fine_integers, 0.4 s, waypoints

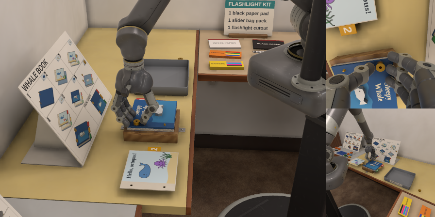R 340 446 80, 0 0 -100, 80 60 0, 23, tips 0 -25 176, 30 22 178, 0 22 178, -30 22 178. Base. Camera -636 1039 804, 69 -50 -52, -59 -81 -1
34005,44627,8029,-13952,-28084,-28,2315,0,-2452,17591,3034,2243,17830,0,2192,17774,-3034,2207,17802,0,0,0

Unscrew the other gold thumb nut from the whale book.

34066,44506,7999,-25096,-18891,24,2320,0,-2453,17628,3034,2228,17837,0,2117,17763,-3034,2154,17757,9,2,-7
